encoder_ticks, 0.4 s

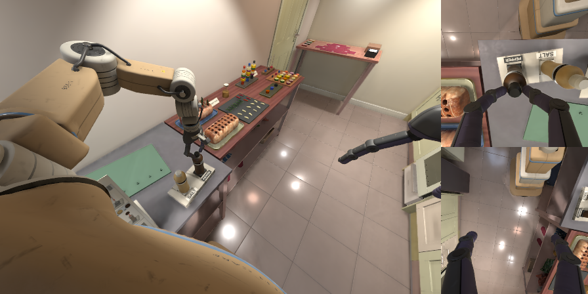R joints 135 15 -108 93 -84 42 73, 374 -165 439, 0 0 -100, 0 100 0, 126, tips 0 -74 146, 0 74 147. L joints 99 45 -114 100 -72 3 136, 388 338 182, 0 0 -100, -99 14 0, 26, tips 0 22 146, 0 -21 147. Torso joints 675. Base. Head 30 48. Camera 84 41 682, 58 33 -75, 50 -87 0
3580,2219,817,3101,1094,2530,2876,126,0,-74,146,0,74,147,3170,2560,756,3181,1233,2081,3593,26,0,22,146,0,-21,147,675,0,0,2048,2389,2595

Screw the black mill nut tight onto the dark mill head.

3587,2216,816,3093,1088,2538,2867,126,0,-74,146,0,74,147,3175,2563,762,3186,1224,2085,3868,5,0,14,146,0,-15,146,670,0,0,2048,2389,2595
